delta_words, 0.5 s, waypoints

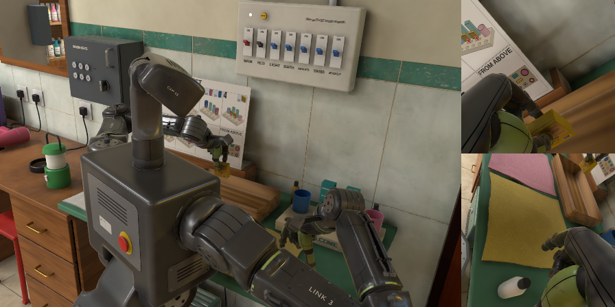R 180 589 783, 0 100 0, -47 0 88, 72, tips 15 -12 123, 15 105 123, 7 43 74, -10 40 66, -21 39 59. L -9 548 1220, 13 97 21, -43 25 -87, 8, tips 16 -30 124, 16 -60 125, 6 -45 62, -10 -43 56, -22 -42 51. Base. Camera 1559, 2 39 92, 100 -4 0

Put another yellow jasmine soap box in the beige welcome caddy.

R right 1 down 1 near 1 open 1t500500500i500500500m500500500r500500500l500500500 L right 171 down 3 near 107 cw 4 tipleft 1 close 8t502486496i501512496m500500500r500501500l500500500 B500500500
